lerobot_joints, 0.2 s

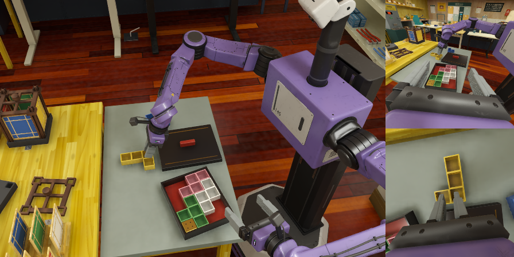R joints 102 42 72 96 54 85 46, 596 -196 59, 33 -8 -94, -24 -97 0, 22. L joints 161 66 6 100 39 -85 93, 471 262 254, 7 -98 -19, -99 -4 -12, 94. Torso joints 681. Base. Camera 818 673 1090, -30 -63 -72, -90 43 0
{"right_j1.pos": 101.6, "right_j2.pos": 42.3, "right_j3.pos": 72.0, "right_j4.pos": 96.1, "right_j5.pos": 53.9, "right_j6.pos": 84.9, "right_j7.pos": 45.6, "right_grip.pos": 23, "left_j1.pos": 161.4, "left_j2.pos": 66.1, "left_j3.pos": 6.2, "left_j4.pos": 100.5, "left_j5.pos": 38.9, "left_j6.pos": -84.5, "left_j7.pos": 93.2, "left_grip.pos": 100, "t1.pos": 680.6, "forward.pos": 0.0, "left.pos": 0.0, "turn_left.pos": 0.0}

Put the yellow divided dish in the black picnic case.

{"right_j1.pos": 100.4, "right_j2.pos": 41.8, "right_j3.pos": 71.8, "right_j4.pos": 95.6, "right_j5.pos": 53.3, "right_j6.pos": 84.0, "right_j7.pos": 47.0, "right_grip.pos": 23, "left_j1.pos": 161.3, "left_j2.pos": 66.0, "left_j3.pos": 6.3, "left_j4.pos": 100.5, "left_j5.pos": 38.9, "left_j6.pos": -84.5, "left_j7.pos": 93.2, "left_grip.pos": 100, "t1.pos": 680.6, "forward.pos": -0.1, "left.pos": 0.0, "turn_left.pos": 0.0}
